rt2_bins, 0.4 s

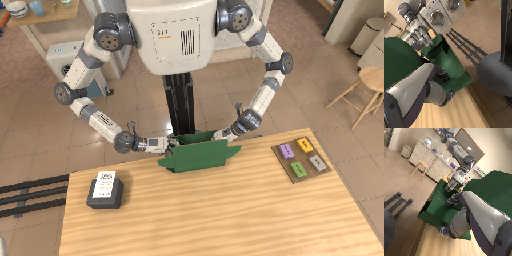R 298 -104 873, 2 39 -92, 4 92 39, 59, tips 15 10 124, 23 83 125, 6 86 125, -10 41 66, -21 40 59. L 309 141 850, 0 0 -100, 4 100 0, 22, tips 16 -31 123, 24 -68 126, 6 -68 125, -10 -41 63, -22 -39 57. Base. Camera 804 -64 1762, -56 8 -82, 19 98 -4

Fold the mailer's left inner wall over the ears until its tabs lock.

0 128 128 128 128 128 128 137 128 128 128 128 128 128 128 126 127 128 128 128 128 128 128 128 128 129 128 128 128 255 128 120 126 128 133 127 128 134 127 128 127 127 128 127 126 128 128 128
